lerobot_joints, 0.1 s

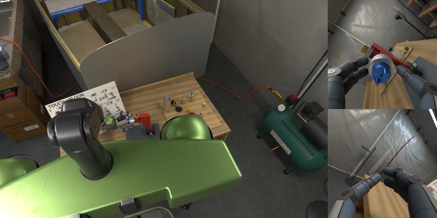R joints -42 -10 84 75 -63 -48, 297 209 955, 20 97 13, 69 -23 68, 4, tips 0 -11 146, 12 10 147, -12 9 146. L joints -9 28 60 53 -106 -68, 558 -79 1049, -14 -99 -1, -49 7 -87, 52, tips 0 35 145, 12 -34 146, -12 -33 146. Torso joints 736. Base. Camera -171 -91 2066, 59 -16 -79, -27 -96 -1
{"right_j1.pos": -41.9, "right_j2.pos": -9.8, "right_j3.pos": 84.5, "right_j4.pos": 75.1, "right_j5.pos": -62.6, "right_j6.pos": -47.7, "right_grip.pos": 3, "right_thumb_x.pos": 0.0, "right_thumb_y.pos": -11.2, "right_thumb_z.pos": 145.6, "right_index_x.pos": 11.5, "right_index_y.pos": 10.0, "right_index_z.pos": 146.8, "right_middle_x.pos": -11.5, "right_middle_y.pos": 9.4, "right_middle_z.pos": 146.1, "left_j1.pos": -8.9, "left_j2.pos": 27.5, "left_j3.pos": 60.4, "left_j4.pos": 53.2, "left_j5.pos": -106.5, "left_j6.pos": -67.6, "left_grip.pos": 41, "left_thumb_x.pos": 0.0, "left_thumb_y.pos": 35.1, "left_thumb_z.pos": 145.3, "left_index_x.pos": 11.5, "left_index_y.pos": -33.6, "left_index_z.pos": 146.4, "left_middle_x.pos": -11.5, "left_middle_y.pos": -33.5, "left_middle_z.pos": 146.4, "t1.pos": 736.0, "forward.pos": 0.0, "left.pos": 0.0, "turn_left.pos": 0.0}

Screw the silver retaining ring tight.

{"right_j1.pos": -41.8, "right_j2.pos": -9.7, "right_j3.pos": 84.4, "right_j4.pos": 75.1, "right_j5.pos": -62.7, "right_j6.pos": -47.7, "right_grip.pos": 3, "right_thumb_x.pos": 0.0, "right_thumb_y.pos": -11.2, "right_thumb_z.pos": 145.2, "right_index_x.pos": 11.5, "right_index_y.pos": 9.5, "right_index_z.pos": 146.1, "right_middle_x.pos": -11.5, "right_middle_y.pos": 9.7, "right_middle_z.pos": 146.3, "left_j1.pos": -8.8, "left_j2.pos": 27.4, "left_j3.pos": 60.3, "left_j4.pos": 53.3, "left_j5.pos": -106.2, "left_j6.pos": -68.1, "left_grip.pos": 36, "left_thumb_x.pos": 0.0, "left_thumb_y.pos": 30.1, "left_thumb_z.pos": 145.3, "left_index_x.pos": 11.5, "left_index_y.pos": -28.6, "left_index_z.pos": 146.4, "left_middle_x.pos": -11.5, "left_middle_y.pos": -28.5, "left_middle_z.pos": 146.3, "t1.pos": 736.0, "forward.pos": 0.0, "left.pos": 0.0, "turn_left.pos": 0.0}
